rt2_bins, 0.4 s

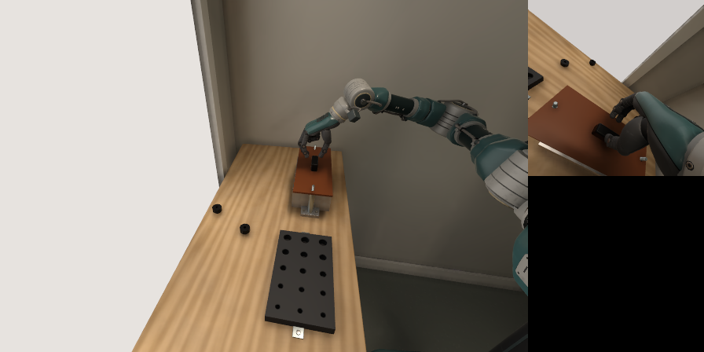R 432 -473 1012, 1 2 -100, 99 -11 1, 30, tips 16 24 124, 24 69 126, 6 69 126, -10 42 56, -22 41 51. Base. Camera 545 249 1439, 6 -81 -59, -100 -6 -1

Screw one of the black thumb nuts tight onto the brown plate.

0 174 173 127 127 129 128 128 127 127 128 127 131 128 128 131 128 128 128 131 129 127 133 128 128 128
